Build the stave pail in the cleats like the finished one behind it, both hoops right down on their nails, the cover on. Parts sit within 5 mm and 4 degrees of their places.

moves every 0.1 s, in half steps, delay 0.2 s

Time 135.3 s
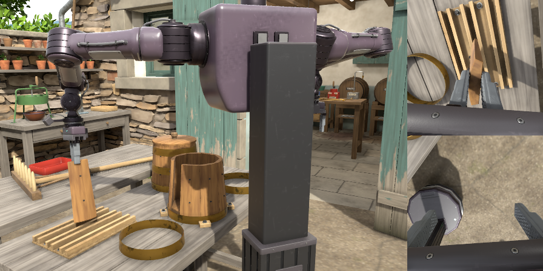C511 R616570620500600500596501526110e652480559 L388583549502599486445513582016e406485494

L617506541502574498500
L616506543504576497500
Re497498505 L616504543504576497500e516496568
L618504543502574500500e524496581
L615504541502572500500e531498582
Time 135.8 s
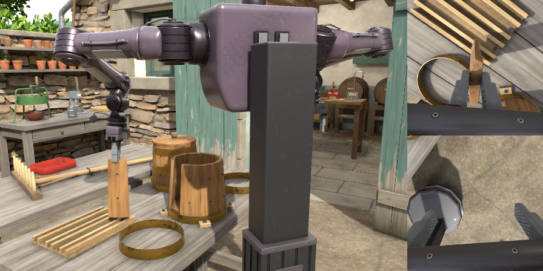C511 R616571619500600500596501526110e652480559 L421585561493599490514511598016e407484504

L611506538502570498500e534504580
L600506533502558498500e537504571
L584510522502540498500e536504561
L569514512500524498500
L559518503
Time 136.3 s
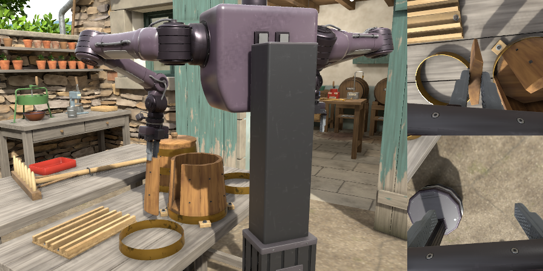C511 R616571620499600500596501526110e653480559 L452587572489599498572510569016e416483525

L553520500
L542518500
L532512499
L518506497
L510500500
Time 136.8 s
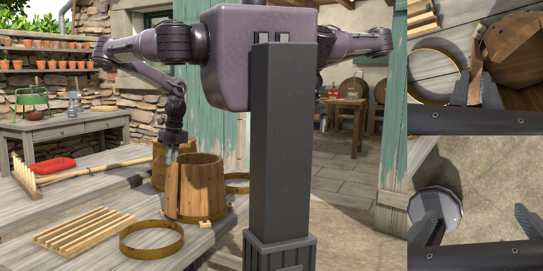C511 R616571620499600500596501526110e653480559 L468592574489599498579509560016e424487536

L504498499503500495500
L502498500
hold
hold
L500496498
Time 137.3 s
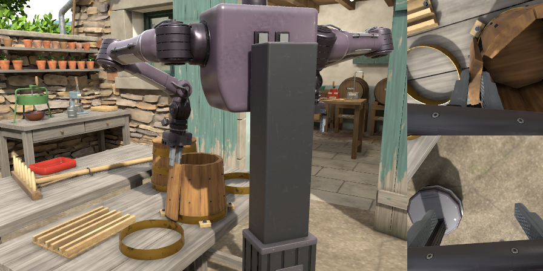C511 R616571620499600500596501527110e653480559 L471593574488599498579511560016e426488539

L497496496
L491492493
L486488490
L486484490
L489482494
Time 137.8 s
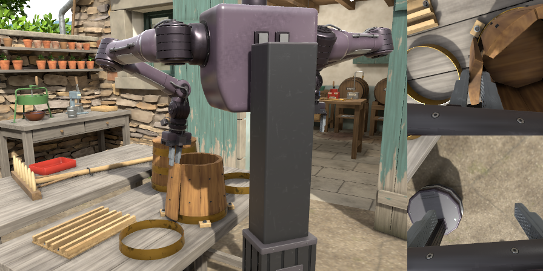C511 R616571620499600500596501526110e653480559 L470593574489599498579510560016e425488537

L494478499
L498474502
L501476504
L503482506
L509490507
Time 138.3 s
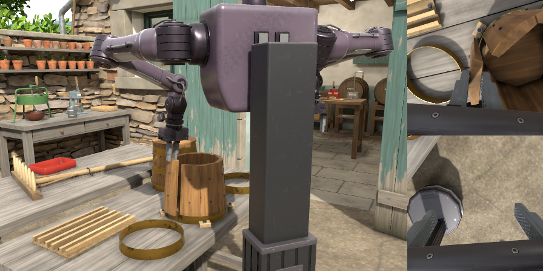C511 R616571620499600500596501526110e653480559 L468587573490599499579509560016e422485535

L511496508
L509498505
L507498503
hold
hold
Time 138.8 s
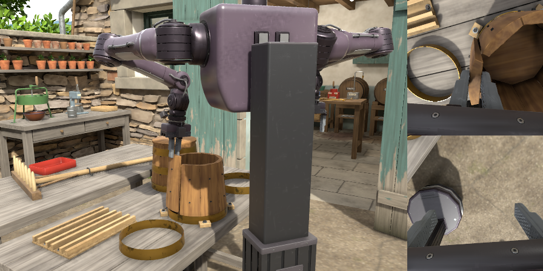C511 R616571620499600500596501527110e653480559 L470585576490599499579509560016e424485537

hold
L500500498
L504502499502502498500
L504504501
L504504501502500498500
L502506500
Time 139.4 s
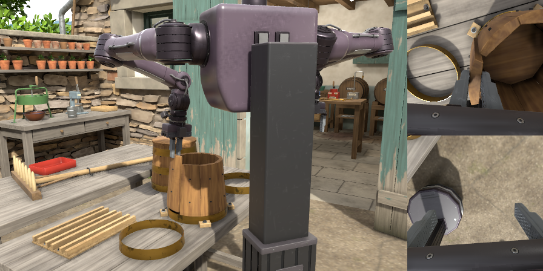C511 R616571620499600500596501526110e653480559 L471586577490600499580508560016e425485537

L500508498
L500508498
L500508498
L499508496
L497508496
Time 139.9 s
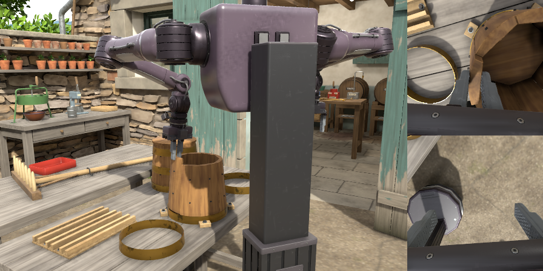C511 R616571620499600500596501526110e653480559 L472588577491600500580507560016e425486538

L497508496
L497508496
L497508496
L497508496
L499508496
